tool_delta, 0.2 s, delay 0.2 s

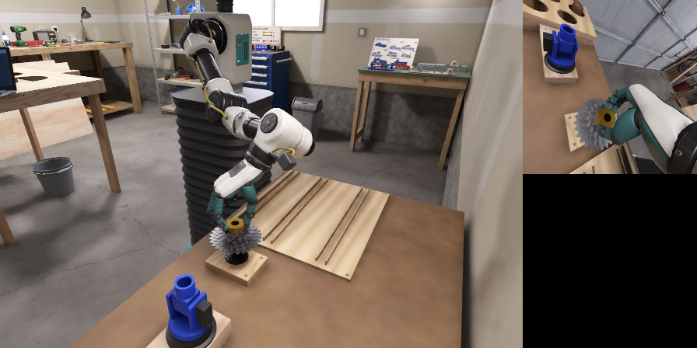R -58 394 560, 1 100 -1, -96 0 -26, 34, tips 16 22 124, 24 70 125, 6 70 125, -10 43 56, -22 42 51. Base. Camera 1300, 0 44 90, 100 0 0

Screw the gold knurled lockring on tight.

R500501500500500500485t501524494i498488497m500488496r500500500l501499501 B500500500
